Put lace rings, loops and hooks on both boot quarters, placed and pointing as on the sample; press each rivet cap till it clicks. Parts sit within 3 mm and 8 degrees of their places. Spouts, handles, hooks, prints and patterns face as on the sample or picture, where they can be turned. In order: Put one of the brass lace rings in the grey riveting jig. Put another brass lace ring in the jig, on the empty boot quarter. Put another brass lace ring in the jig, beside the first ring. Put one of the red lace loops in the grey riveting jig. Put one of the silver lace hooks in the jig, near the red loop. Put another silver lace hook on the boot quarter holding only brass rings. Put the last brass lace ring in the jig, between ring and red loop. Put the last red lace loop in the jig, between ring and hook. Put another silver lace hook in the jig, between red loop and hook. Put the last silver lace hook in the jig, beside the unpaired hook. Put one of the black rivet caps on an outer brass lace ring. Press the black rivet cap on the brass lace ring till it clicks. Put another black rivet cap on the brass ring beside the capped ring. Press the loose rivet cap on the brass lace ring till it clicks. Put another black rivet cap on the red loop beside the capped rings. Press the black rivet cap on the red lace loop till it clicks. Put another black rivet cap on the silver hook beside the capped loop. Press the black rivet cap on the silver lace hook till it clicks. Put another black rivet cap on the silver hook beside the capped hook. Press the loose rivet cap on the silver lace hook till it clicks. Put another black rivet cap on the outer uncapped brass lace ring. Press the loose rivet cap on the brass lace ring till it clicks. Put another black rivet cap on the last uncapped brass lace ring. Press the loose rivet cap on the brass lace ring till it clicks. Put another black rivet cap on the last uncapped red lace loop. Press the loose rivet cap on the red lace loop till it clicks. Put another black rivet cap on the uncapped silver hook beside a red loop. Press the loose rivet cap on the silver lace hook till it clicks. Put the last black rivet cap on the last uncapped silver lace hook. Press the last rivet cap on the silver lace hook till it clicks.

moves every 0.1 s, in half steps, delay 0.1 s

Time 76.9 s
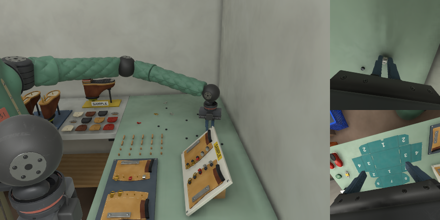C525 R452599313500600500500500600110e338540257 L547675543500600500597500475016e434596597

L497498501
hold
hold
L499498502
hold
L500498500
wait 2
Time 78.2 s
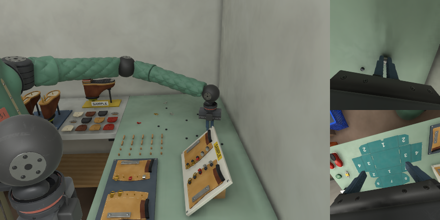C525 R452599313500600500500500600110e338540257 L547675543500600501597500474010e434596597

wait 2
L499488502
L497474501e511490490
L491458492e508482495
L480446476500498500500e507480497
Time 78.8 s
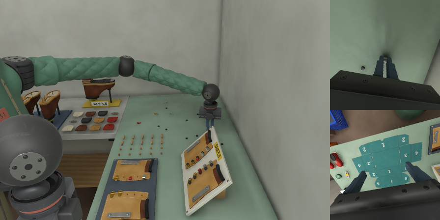C525 R452599313500600500500500600110e338540257 L547673543500600501597500475010e434595597

L462448455499496502500e503488499
L447452431497496501500e502486501
L433454415499494502500
L425444405500494500500
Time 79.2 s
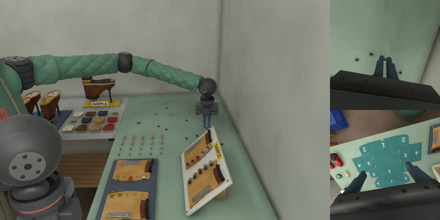C525 R452599313500600500500500600110e338540257 L540663534500600500597500477010e433590599

L423442401500494500500
L419446399499492502500
L417460396499492502500e520492480
L418480394499492502500e522498476
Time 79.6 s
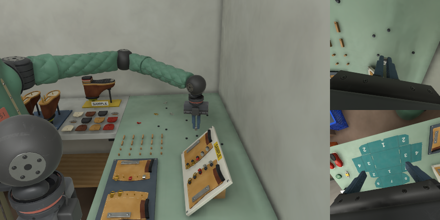C525 R452599313500600500500500600110e338539257 L525652514501600501598499482010e432587600

L417498391499494502500e525508471
L415514392499494502500e531518463
L416526393500492500500e534522458
L419540397498492499500
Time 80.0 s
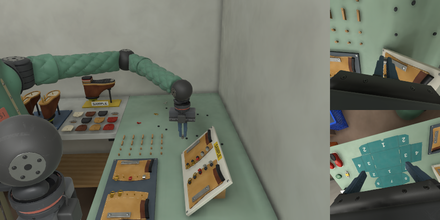C525 R452599313500600500500500600110e338539257 L507651491500600501599500486010e436587596

L421542400497494501500
L419542397499494502500
L419530397500492500500
L416514393500492500500e543524428
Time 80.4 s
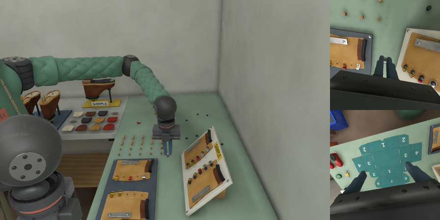C525 R452598313500600500500500600110e338539257 L490660469500600500600500492010e443593586

L415502394499492502500e544518423
L423498401499494502500e541516424
L427500409500494500500
L439496424498494499500
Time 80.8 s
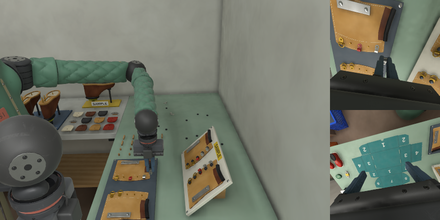C525 R452599313500600500500500600110e338539257 L473662447500600501600500497010e451597571

L449496439
L460496451
L474498467500500500500
L485506486
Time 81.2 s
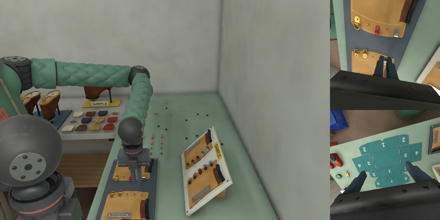C525 R452599313500600500500500600110e338539257 L463662434500600500600500500010e456600560

L494510498
L498508503
hold
hold
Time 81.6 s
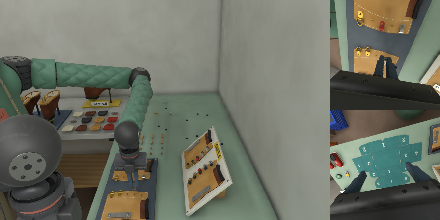C525 R452599313500600500500500600110e338539257 L461664432500600500600500500010e457602557

hold
hold
L499498502
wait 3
L496508502
L496518502500502500500
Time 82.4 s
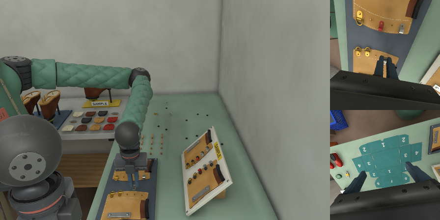C525 R452599313500600500500500600110e338539257 L461664432500600500600500500010e456602557

L498524503
L499520502
L499516502
L499512502
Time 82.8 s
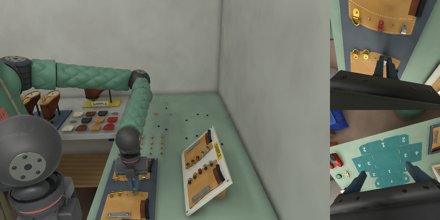C525 R452599313500600500500500600110e338539257 L461669432500600500600500499010e456604557

L498508503
L498506503
hold
hold
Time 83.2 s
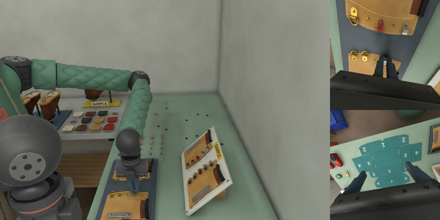C525 R452599313500600500500500600110e338539257 L461671432500600500600500499010e456606558

hold
L499498502500500500510
L499498502500500500505
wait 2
L497490501
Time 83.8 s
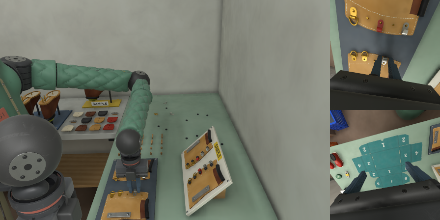C525 R452599313500600500500500600110e338539257 L461671432500600500600500499015e455606557

L497474501
L498464515500498500500e502478508
L500460538500496500500
L503464566500490500500
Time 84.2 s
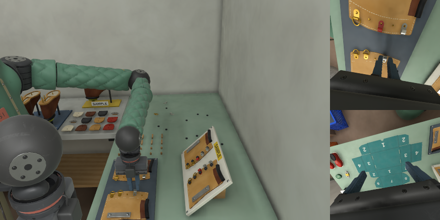C525 R452599313500600500500500600110e338539257 L461668433500600500600500500015e456603558

L505474593500486500500
L505484612500484500500
L506492625500482500500e440486606
L507498632500482500500e429484612
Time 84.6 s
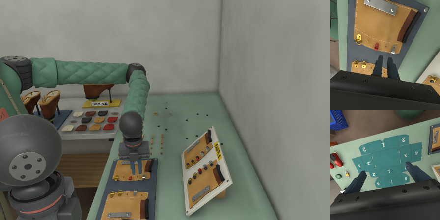C525 R452598313500600500500500600110e338539257 L462662450500600500600500509015e448600575

L507498632500482500500e423484607
L508498630500480500500
L506498629500480500500
L507498635500480500500
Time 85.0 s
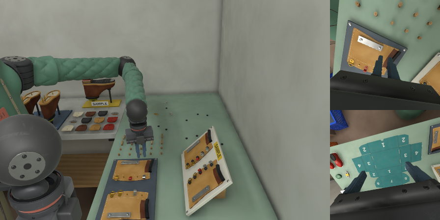C525 R452598313500600500500500600110e338539257 L464662477500600500598500522015e432596599

L507498635500480500500e408480582
L507498635502480501500e407480576
L508498630502482501500e412482565
L507498632500482500500e408482560
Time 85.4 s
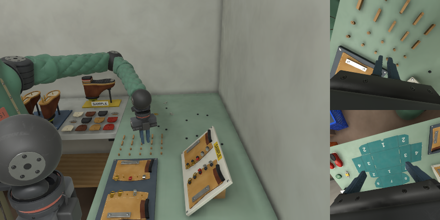C525 R452598313500600500500500600110e338539257 L466662505500600500593500536015e411592618

L508496633501480498500e408482556
L507490632501480498500e415478545
L506484629500482500500e418476540
L508478630500482500500
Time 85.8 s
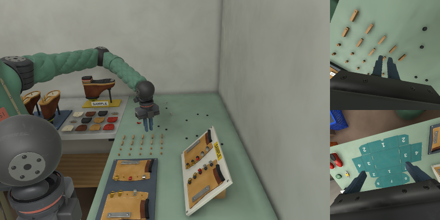C525 R452599313500600500500500600110e338539257 L468662533500600500587500549015e391588631

L507478632500480500500
L507484632502480501500
L507492632502480501500
L508498630501480498500
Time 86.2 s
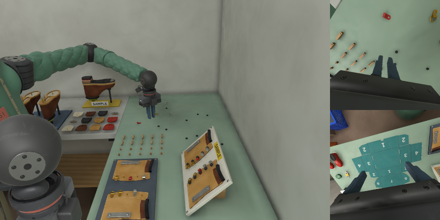C525 R452598313500600500500500600110e338539257 L470658560500600500580500560015e373583638

L507500632501482498500
L507498627500482500500
L506500622500482500500
L505512600501488498500
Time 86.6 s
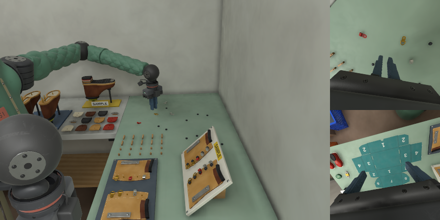C525 R452598313500600500500500600110e339539257 L473658587500600500571500571015e360581641

L502528568
L502540534502498501500
L499546513
L499538502e518504497
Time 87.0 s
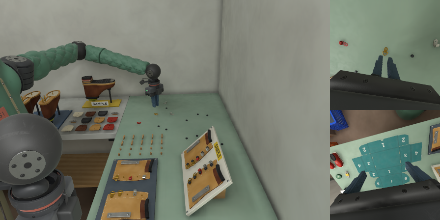C525 R452598313500600500500500600110e339539257 L474664603500600500567500575015e357581642

L498526499
L498510499
L497506498
hold
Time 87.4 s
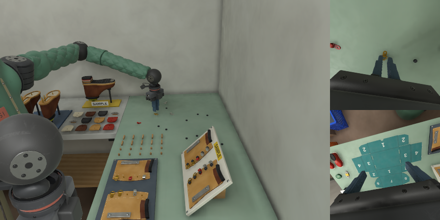C525 R452598313500600500500500600110e339539257 L474670603499600500566500575015e358581642

hold
L500498500
hold
hold
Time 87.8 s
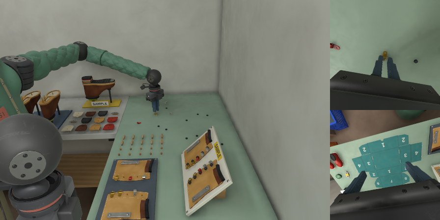C525 R452598313500600500500500600110e339539257 L474671603499600500566500575015e358582642

hold
hold
hold
L497496498
hold
hold
L498496499
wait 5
L498506499
L499514497
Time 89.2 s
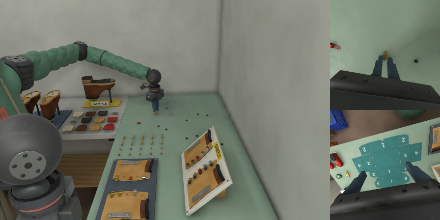C525 R452598313500600500500500600110e339539257 L474671603499600500566500575015e358582642

L499518497500498500500
L498516499
L498512499
L498508499
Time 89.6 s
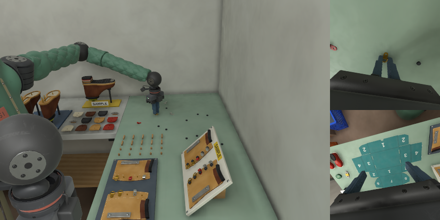C525 R452598313500600500500500600110e339539257 L474674603499600500566500575015e359582641

hold
hold
hold
hold
L497502501500500500486
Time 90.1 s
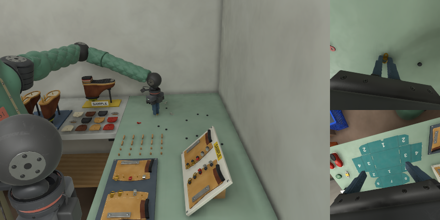C525 R452598313500600500500500600110e339539257 L474675603500600500566500575015e360583641

hold
hold
hold
L497494501
L498478499
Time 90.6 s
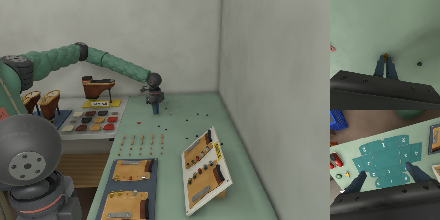C525 R452598313500600500500500600110e339539257 L474675603500600500566500575009e360583641

L498460489499502497500
L494446472499504497500
L488446448500508500500
L486452418499514502500
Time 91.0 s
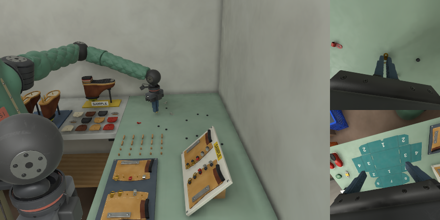C525 R452598313500600500500500600110e339539257 L473669600501600500567499575009e358581642

L482468394499518502500
L478484377500520500500e543502492
L477494367500522500500
L477496365500522500500
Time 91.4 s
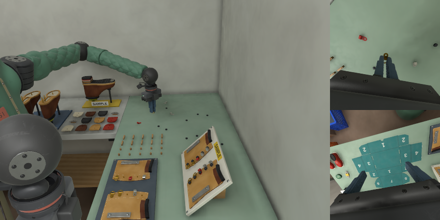C525 R452598313500600500500500600110e339539257 L470662580500600500575500566009e362582641

L475498364499522502500
L476498366500522500500
L476498369500522500500
L476498369498522499500e588520466
